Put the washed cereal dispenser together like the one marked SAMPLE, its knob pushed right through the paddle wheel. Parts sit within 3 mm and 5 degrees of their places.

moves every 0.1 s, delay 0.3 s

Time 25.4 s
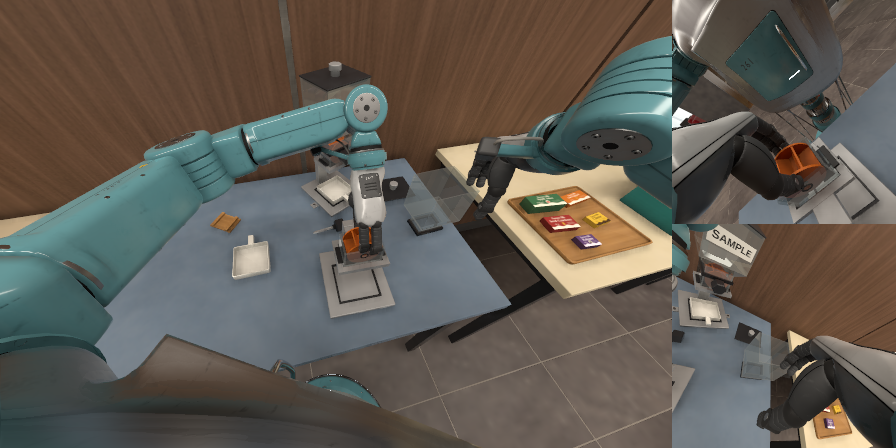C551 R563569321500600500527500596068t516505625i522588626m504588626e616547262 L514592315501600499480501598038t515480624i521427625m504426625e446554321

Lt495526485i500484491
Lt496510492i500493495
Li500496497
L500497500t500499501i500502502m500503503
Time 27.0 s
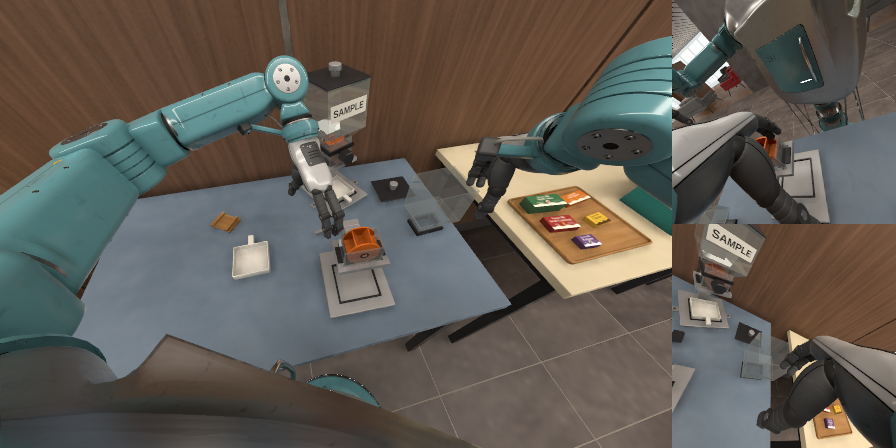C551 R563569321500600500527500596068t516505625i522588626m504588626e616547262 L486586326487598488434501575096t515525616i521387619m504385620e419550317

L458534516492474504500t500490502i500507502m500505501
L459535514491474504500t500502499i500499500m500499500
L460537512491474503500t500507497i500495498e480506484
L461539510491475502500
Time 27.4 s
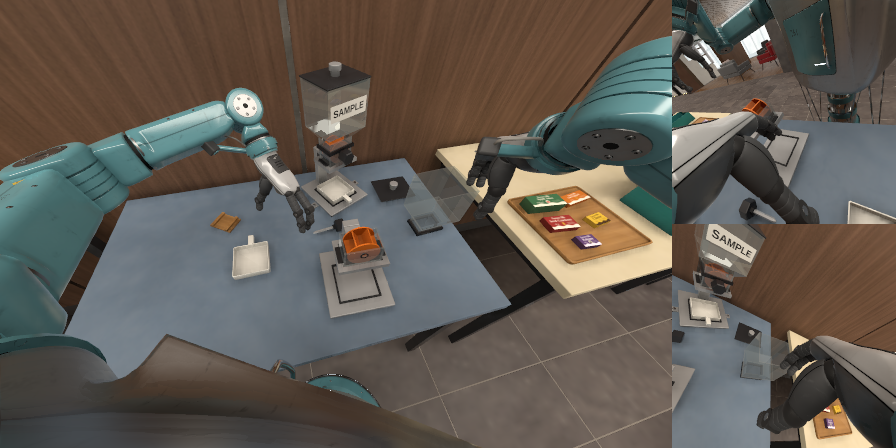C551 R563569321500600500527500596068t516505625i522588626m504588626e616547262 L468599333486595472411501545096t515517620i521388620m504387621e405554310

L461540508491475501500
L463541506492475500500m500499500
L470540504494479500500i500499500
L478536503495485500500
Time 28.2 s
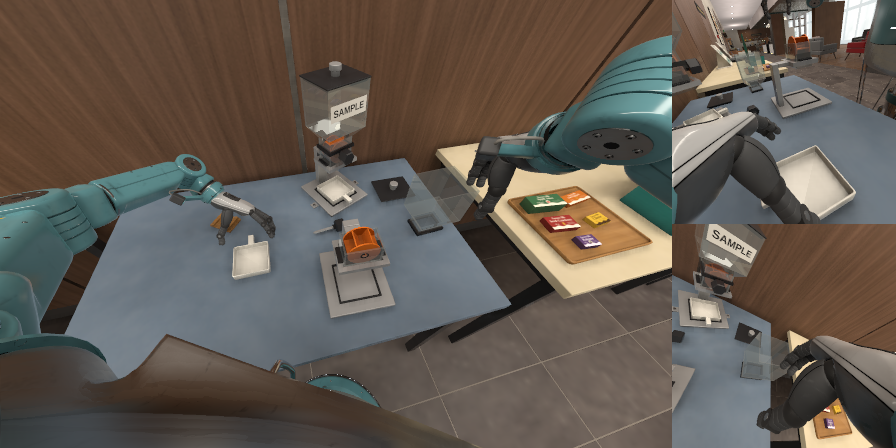C551 R563569321500600500527500596068t516505625i522588626m504588626e616547262 L438632339513584447403500477096t515520618i521386619m504385621e396565299

hold
L502509500t500497502i500504502m500504502
L502519501500500501500t500493503i500507503m500503501
L501522501t500500501i500503501m500502501
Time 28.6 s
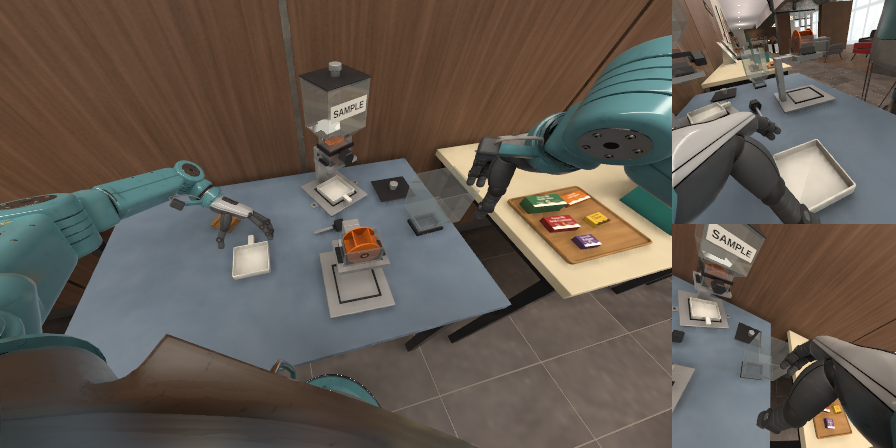C551 R563569321500600500527500596068t516505625i522588626m504588626e616547262 L437633340513584447403500476096t515520618i521386619m504385621e396565299

L500518500t500497501i500502501m500501500
L500510499500500500500t500487503i500508502m500505501
L500504500t500497501i500499500m500501500
Lt500492502i500504501m500503501
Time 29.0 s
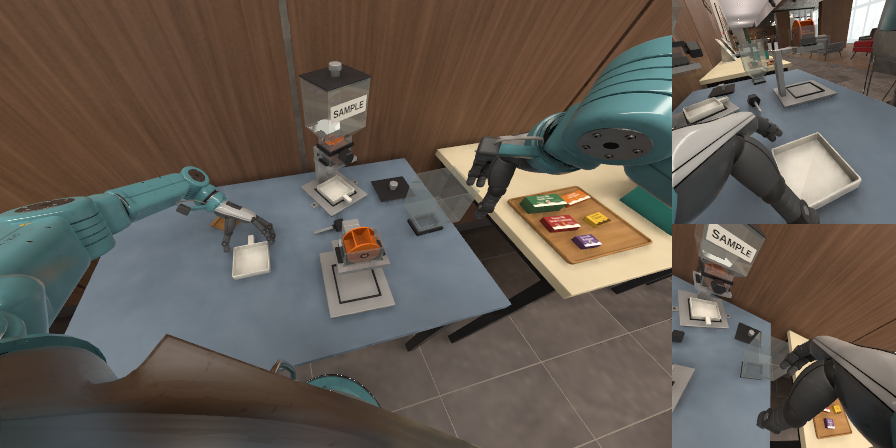C551 R563569321500600500527500596068t516505625i522588626m504588626e616547262 L438639340512584447403500476096t515516620i521391622m504388622e399569300

Lt500493502i500503501m500502501
Lt500507498i500497499m500498500
Lt504484502i500514502m500515502
Lt505476504i501520504m500519502
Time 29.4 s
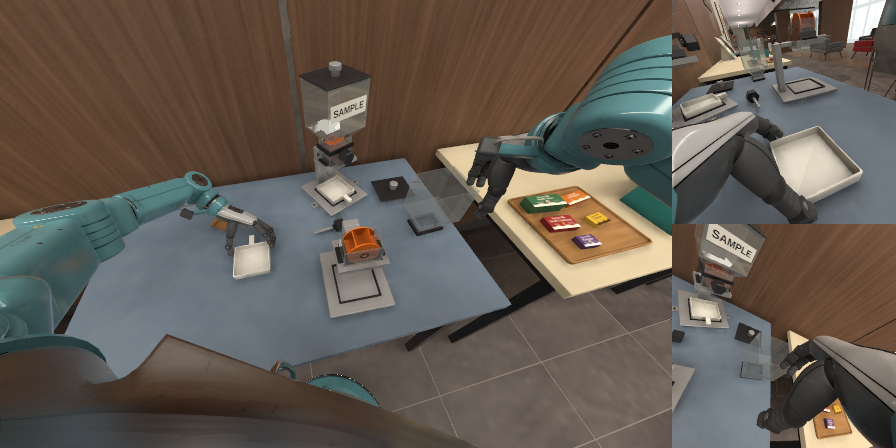C551 R563569321500600500527500596068t516505625i522588626m504588626e616547262 L438641340513584447403500476096t515509623i521394623m504391623e401570301

Lt504478503m500518501
Lt503470504m499520500
Lt502467503m499520499
hold
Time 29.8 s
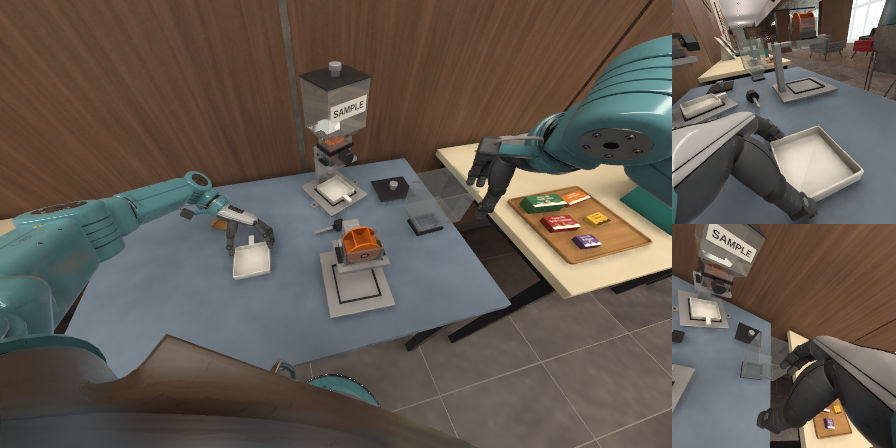C551 R563569321500600500527500596068t516505625i522588626m504588626e616547262 L438641340513584447403500476095t518508623i521398624m504398624e401570301

Lt500466503i500515502m499520499
Lt499466503
hold
hold
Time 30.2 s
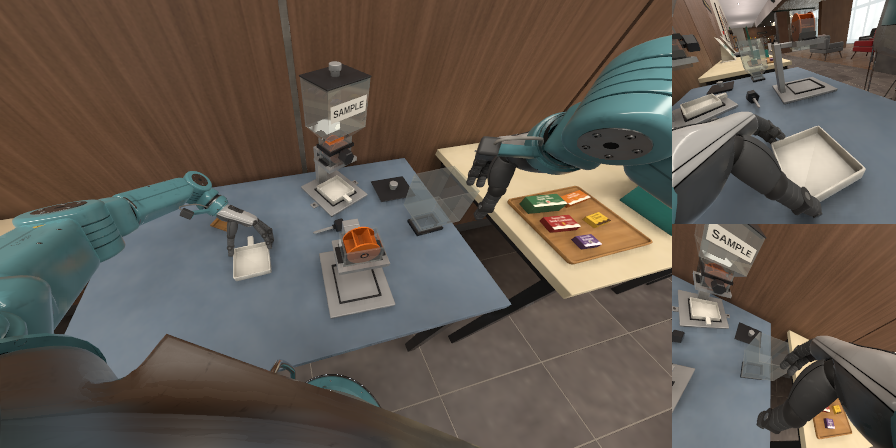C551 R563569321500600500527500596068t516505625i522588626m504588626e616547262 L438641340513584447403500476094t521509624i522400625m504400625e401570301

L500495500
L500487500
L500477500
L500473500e486483497
L500481500i499508501
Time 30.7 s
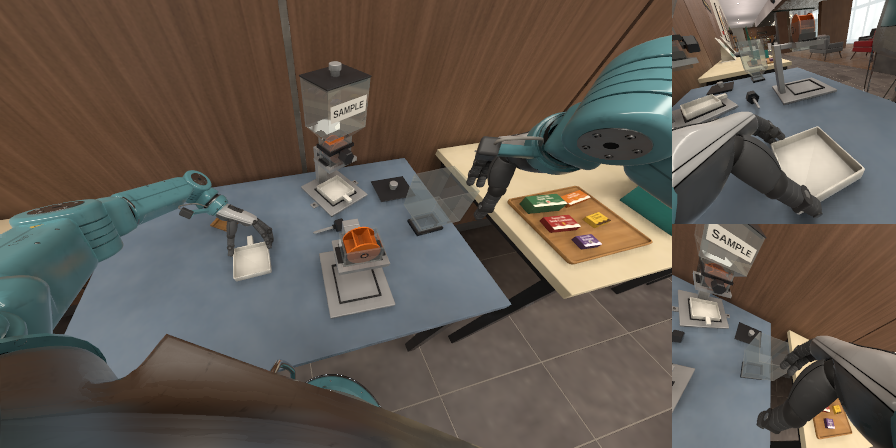C551 R563569321500600500527500596068t516505625i522588626m504588626e616547262 L438640340513584447403500476093t521509624i521400625m502401625e400570300

hold
L500499500
Li499507501
Lm503522499
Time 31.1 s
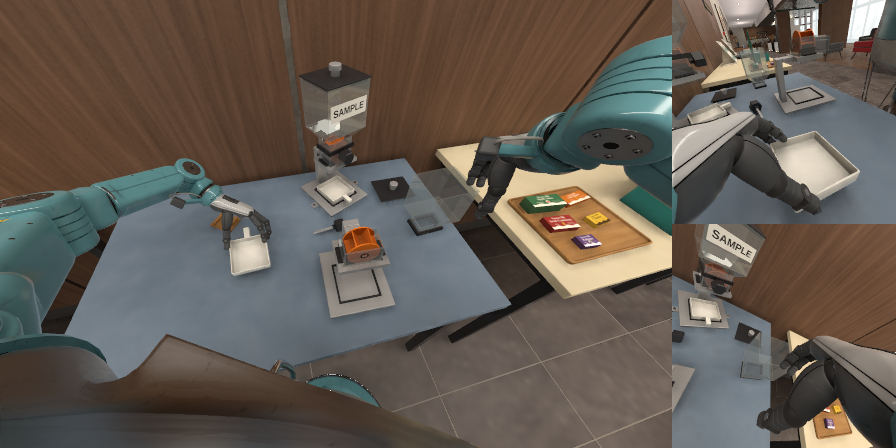C551 R563569321500600500527500596068t516505625i522588626m504588626e616547262 L438631340512584447403499476089t521507625i523406626m500399625e395564299

L500494500t498469502
L500482500
L500473501
L500470500
L500477500
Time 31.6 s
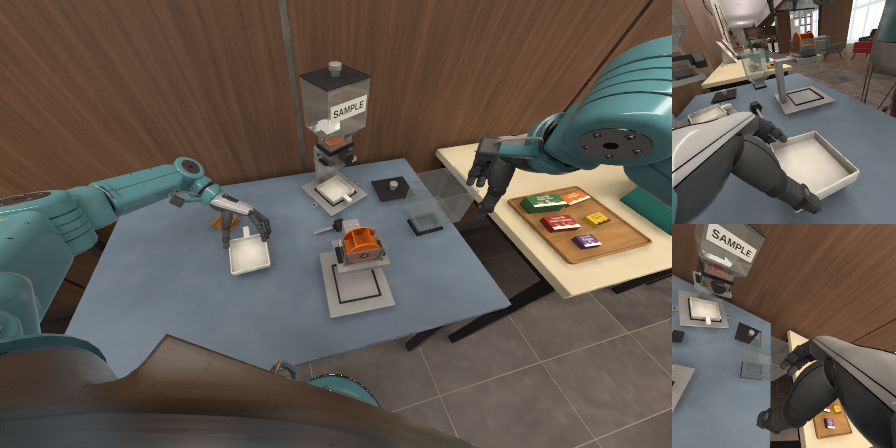C551 R563569321500600500527500596068t516505625i522588626m504588626e616547262 L438629340512584447403499476089t521506625i523406626m500399625e395564299

L500489500
L500497500
hold
hold
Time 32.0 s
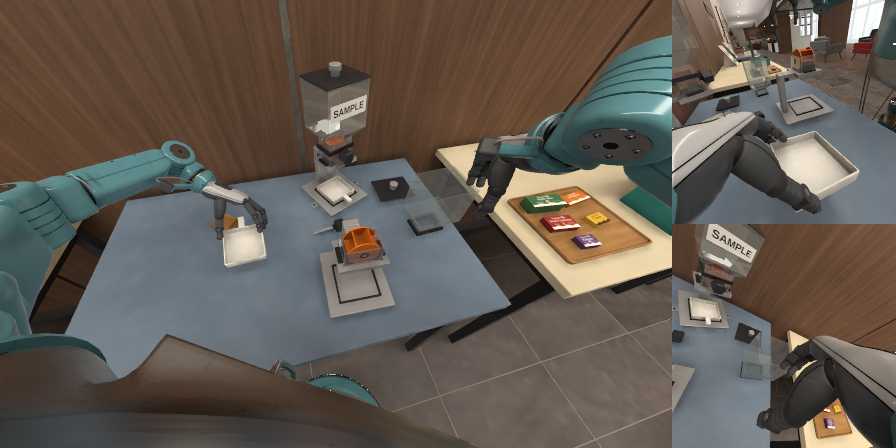C551 R563569321500600500527500596068t516505625i522588626m504588626e616547262 L438619340512584447403499476089t521506625i523406626m500399625e391559297

hold
B499496505
B498490513
R501500499500501500500 B497483522
B497477530
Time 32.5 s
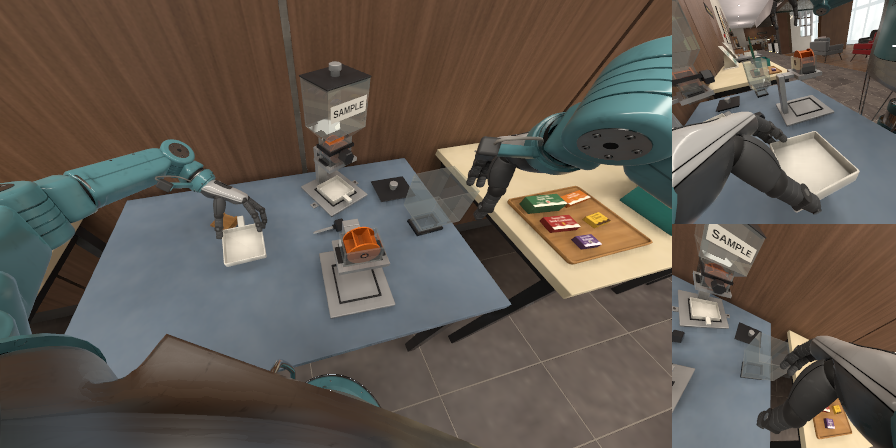C551 R563569321500600500527500596068t516505625i522588626m504588626e616547262 L438619340513584447403500476089t521506625i523406626m500399625e391559297

R501500500500500500500 B496470538
B495464546
B494459554
B494454560
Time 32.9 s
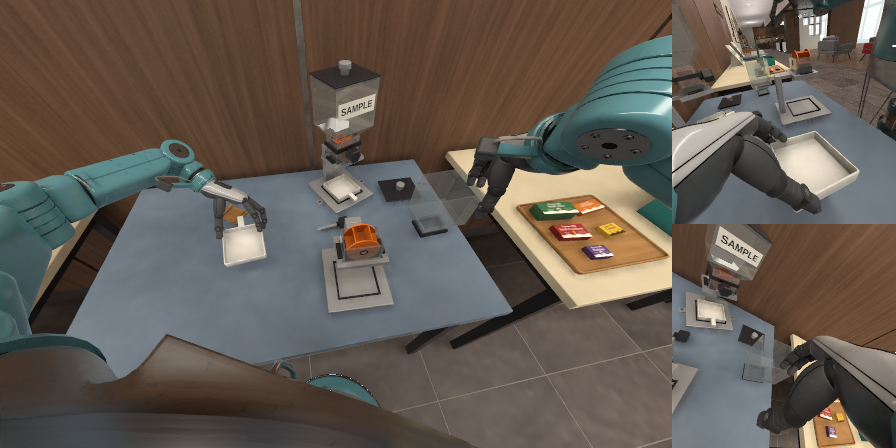C551 R564569321500600500528500596068t516505625i522588626m504588626e615547261 L438619340513584447403500476089t521506625i523406626m500399625e391559300

B494450565
B493446570
B493443574
B493441576
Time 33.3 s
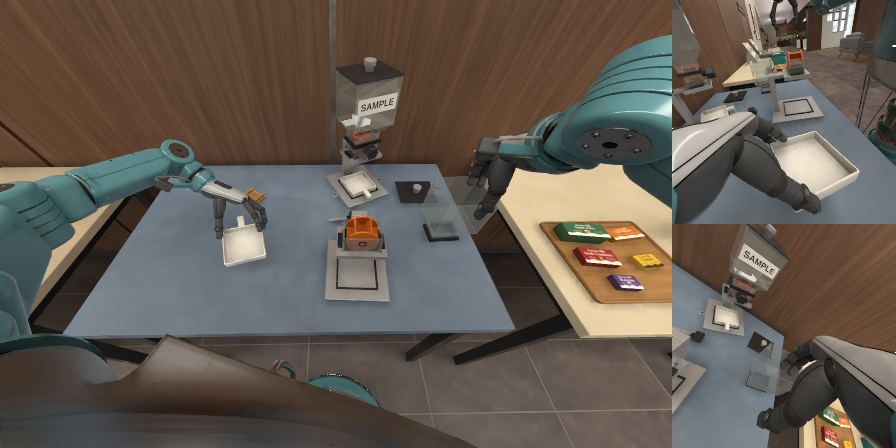C551 R564569321500600500528500596068t516505625i522588626m504588626e616547263 L438619340513584447403500476089t521506625i523406626m500399625e391559297

B494440578
B494439580
B493439580
B493440578
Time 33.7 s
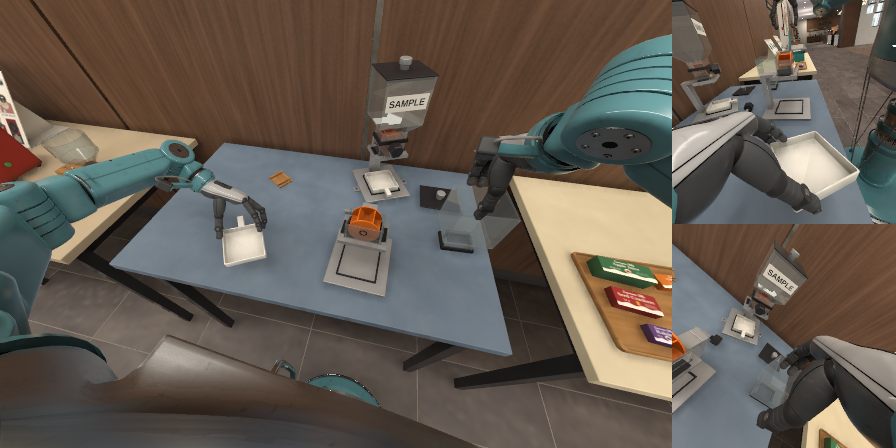C551 R564569321500600500528500596068t516505625i522588626m504588626e614547261 L438619340513584447403500476089t521506625i523406626m500399625e390559302

B494442576
B494444573
B494448568
B494452563
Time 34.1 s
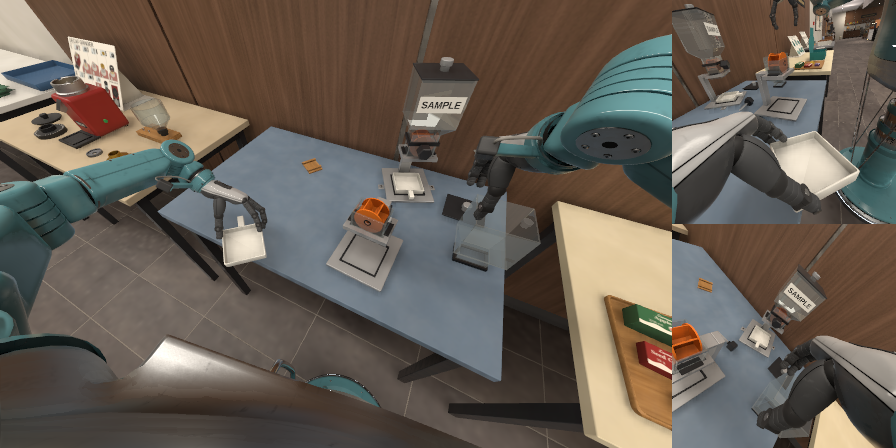C551 R564569321500600500528500596068t516505625i522588626m504588626e614547261 L438619340513584447403500476089t521506625i523406626m500399625e390559302

B494456558
B494460552
B495466544
B496473536
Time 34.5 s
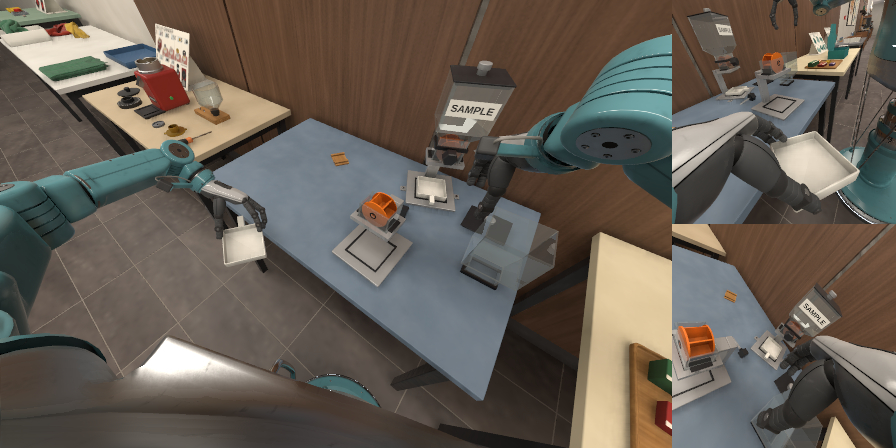C551 R564569321500600500528500596068t516505625i522588626m504588626e615547261 L438619340513584447403500476089t521506625i523406626m500399625e390559301

B497479528
B497485520
B498492511
hold
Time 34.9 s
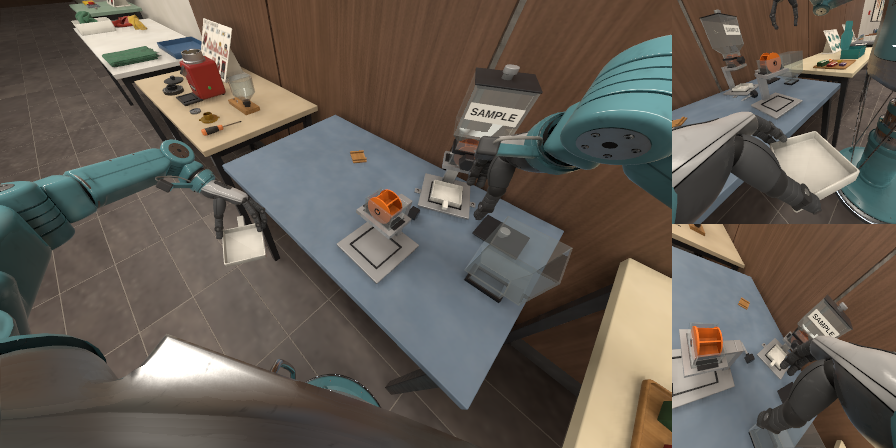C551 R564569321500600500528500596068t516505625i522588626m504588626e616547263 L438619340513584447403500476089t521506625i523406626m500399625e391559297

hold
hold
hold
hold
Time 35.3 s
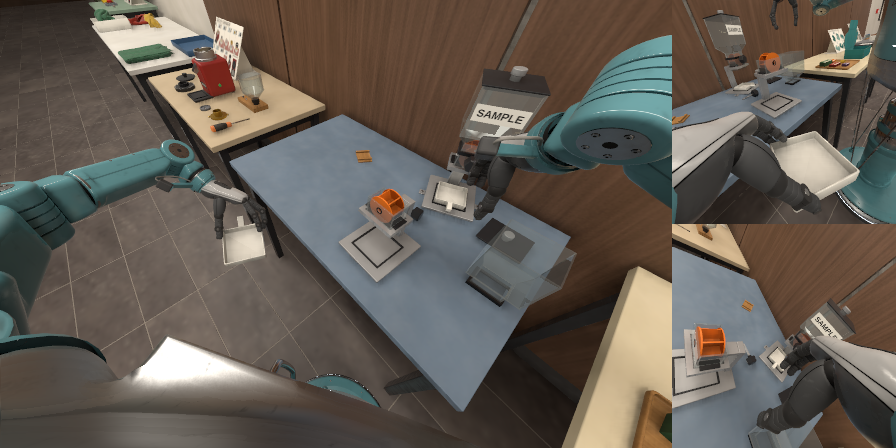C551 R564569321500600500528500596068t516505625i522588626m504588626e616547263 L438619340513584447403500476089t521506625i523406626m500399625e391559297

hold
hold
L519497496499488500500
L538494492499475499500
L546492489499470498500
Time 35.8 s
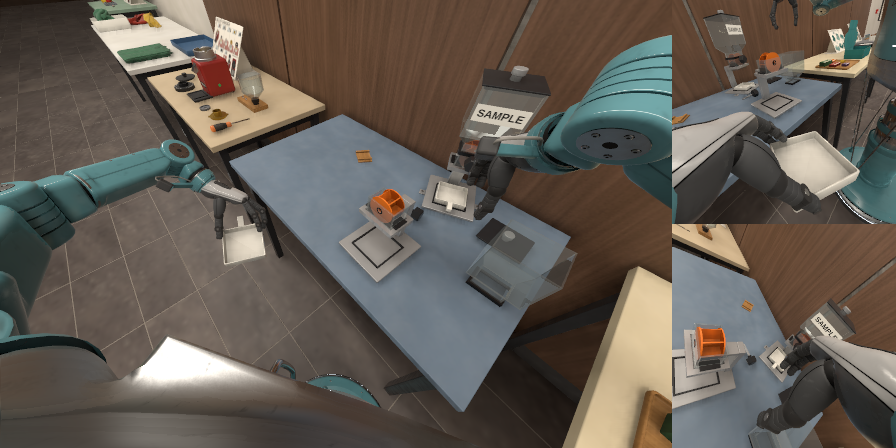C551 R564569321500600500528500596068t516505625i522588626m504588626e616547262 L438619340513584447403500476089t521506625i523406626m500399625e391559297

L547492488498469498500
L548493488498469498500
L548494489499470497500e492488493
L542494491500477497500
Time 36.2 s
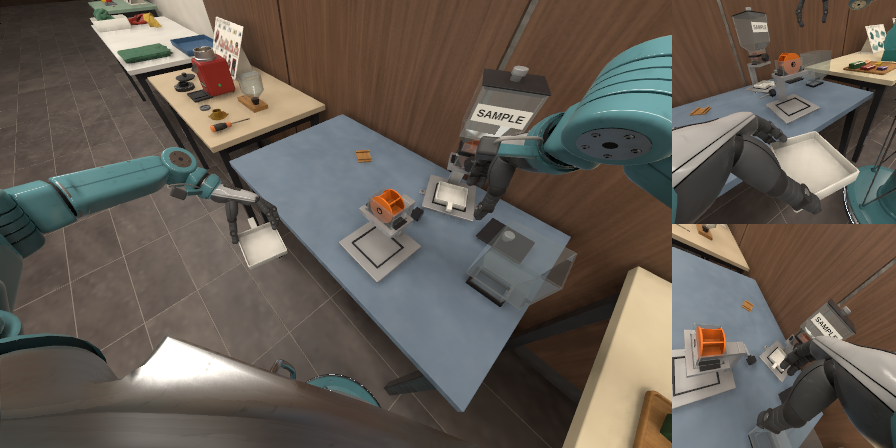C551 R564569321500600500528500596068t516505625i522588626m504588626e616547263 L454617337530583453416500446089t521506625i523405626m500399625e383555289

L535495493500483497500
L531498494500486498500
L529500495500487498500
L526502496500487498500
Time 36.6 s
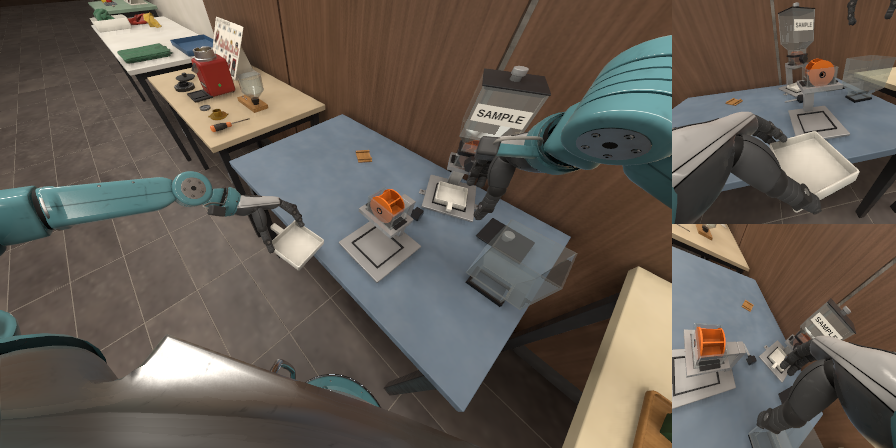C551 R564569321500600500528500596068t516505625i522588626m504588626e616547263 L471615334546582465439500421089t521506625i523405626m500399625e381552288

L524505498500486498500e510519505
L522507499500485499500e511524503
L524508499500482499500e516533502
L530512499501476498500e524546500
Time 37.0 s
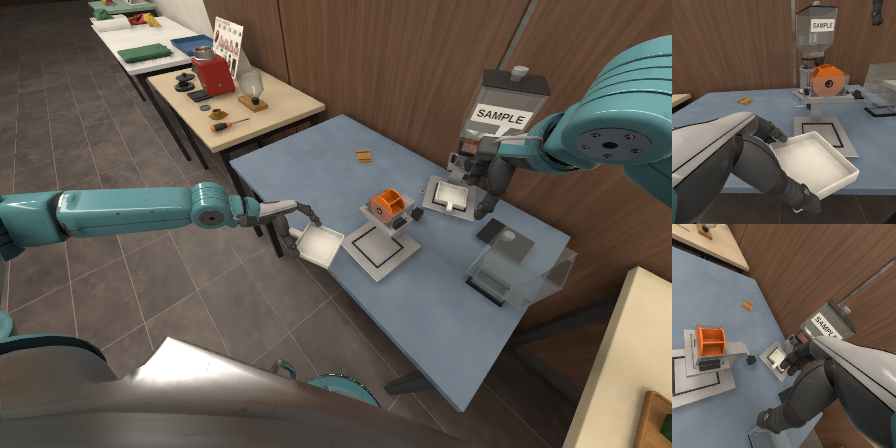C551 R564569321500600500528500596068t516505625i522588626m504588626e616547263 L483615332554580475456502410089t521506625i523405626m500399625e384556291

L534515499501471497500
L535516499502469497500
L534517500502469498500
L534518499502469498500e562551489
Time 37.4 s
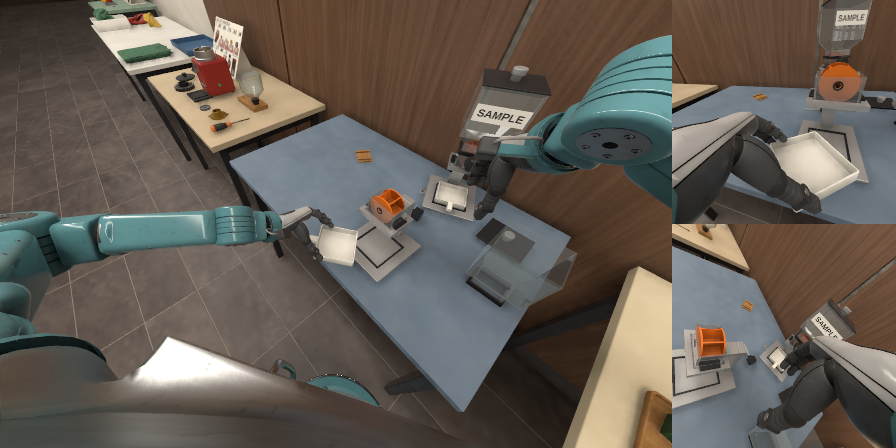C551 R564569321500600500528500596068t516505625i522588626m504588626e616547262 L495618331560579490481502402089t521506625i523406626m500399625e391570292

L534519499501470498500e568543487
L535519500502471499500e572535485
L535518504502475500500e568524487
L532516509501485500500e553511495
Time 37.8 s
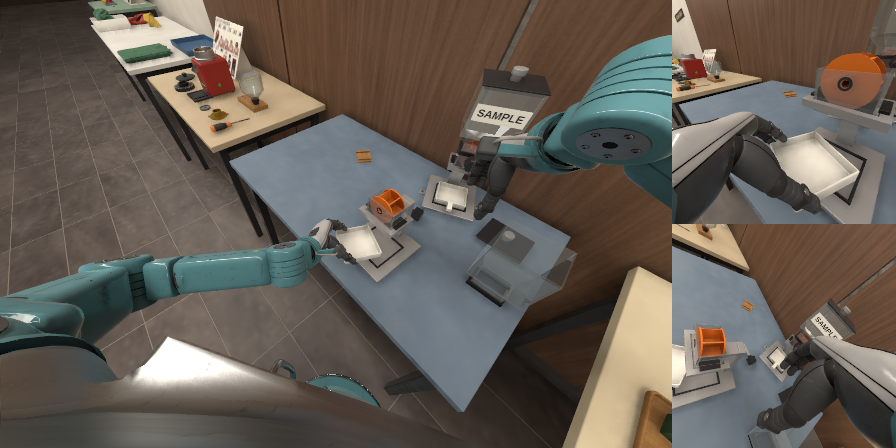C551 R564569321500600500528500596068t516505625i522588626m504588626e616547262 L511626333561576523530504405089t521506625i523406626m500399625e420598287

L524512512
L512506508500499500500
L503502503
hold
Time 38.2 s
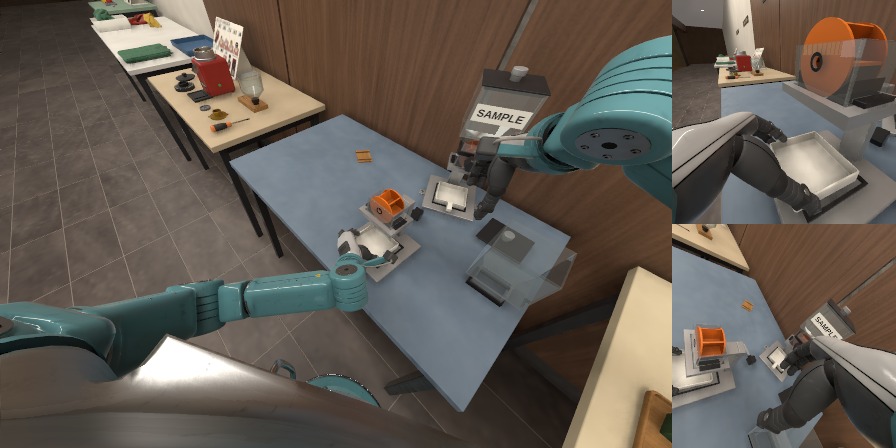C551 R564569321500600500528500596068t516505625i522588626m504588626e616547263 L523632335553575540556505417089t521506625i523406626m500399625e440604284

hold
L499503500
L499506500501501500500
L499508500
